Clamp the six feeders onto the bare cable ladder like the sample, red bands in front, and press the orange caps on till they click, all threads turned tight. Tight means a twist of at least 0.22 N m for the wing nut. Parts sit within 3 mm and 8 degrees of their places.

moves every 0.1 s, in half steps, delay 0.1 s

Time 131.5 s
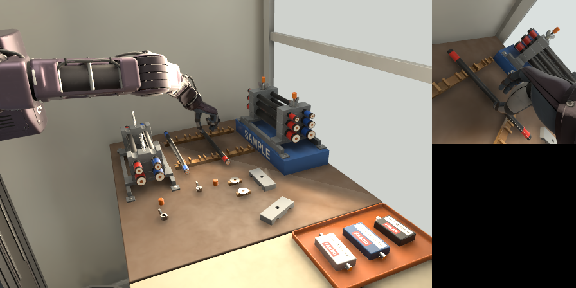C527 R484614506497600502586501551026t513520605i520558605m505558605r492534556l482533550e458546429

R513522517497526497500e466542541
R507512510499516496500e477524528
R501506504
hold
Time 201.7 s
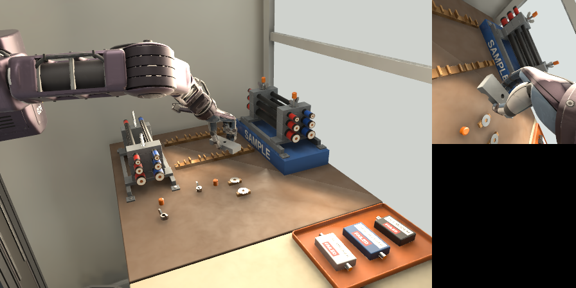C527 R498607463515598485572500569031t513517604i520560605m505560605r491535548l482535543e466535393

R399468552500458500500
R400466552500458500500
R400466552499458502500
R401466554499456502500
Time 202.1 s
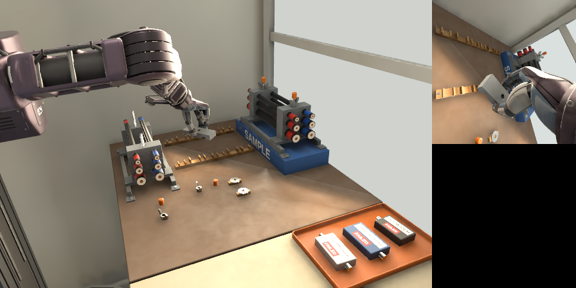C527 R477600475519598490546500589031t513517604i520560605m505560605r491535548l482535543e466530396

R401466554500456500500e493468542
R400468552500458500500
R400468552500458500500
R400468552501458502500
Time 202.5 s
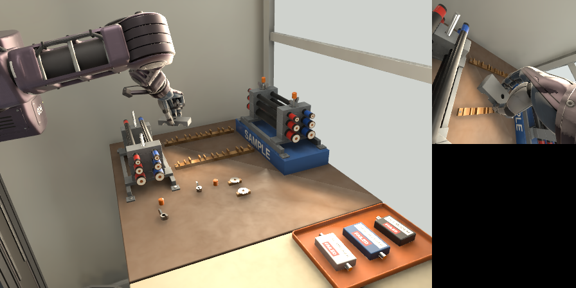C527 R458594485521598496519500598031t513517604i520560605m505560605r491535548l482535543e465524404

R403466553501458502500
R402468551500458500500e479466558
R403468553500458500500
R404472551500458500500
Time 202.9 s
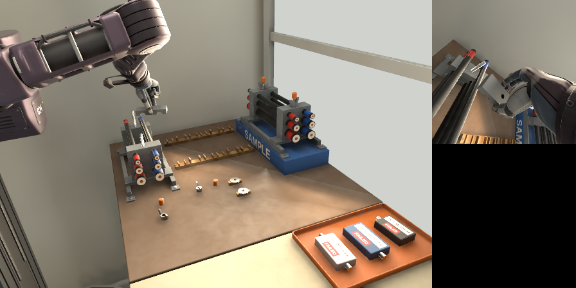C527 R442588494521598501494500600031t513517604i520560605m505560605r491535548l482535543e462519414

R411480546501462502500
R437500533501472502500
R466522518501484502500
R487524506
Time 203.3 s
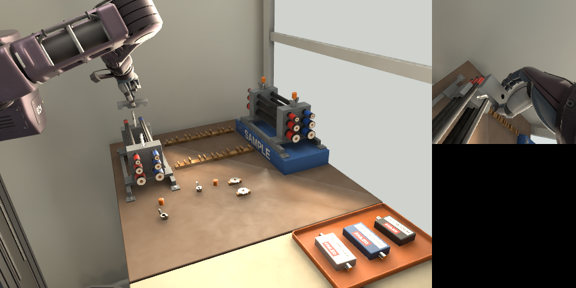C527 R425585503520598506468500595031t513517604i520560605m505560605r491535548l482535543e457515425

R496512501
hold
hold
R498500501
R498502501501500496500
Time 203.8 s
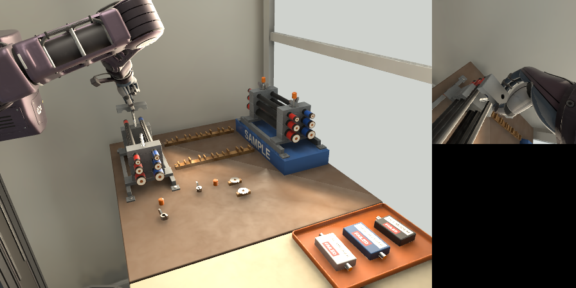C527 R424588503519598507467500594031t513517604i520560605m505560605r491535548l482535543e457518427

R496504501
R496508501501498496500
R496508501
R498510501501500498500
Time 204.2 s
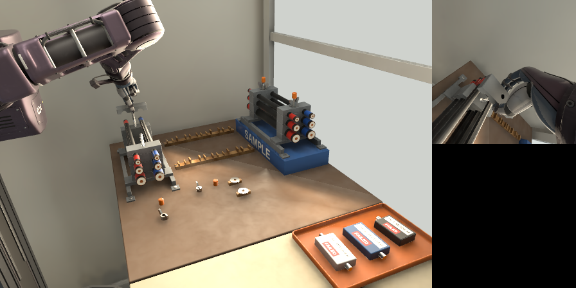C527 R424589504522597508466500594031t513517604i520560605m505560605r491535548l482535543e457518428

R498508501
hold
hold
hold
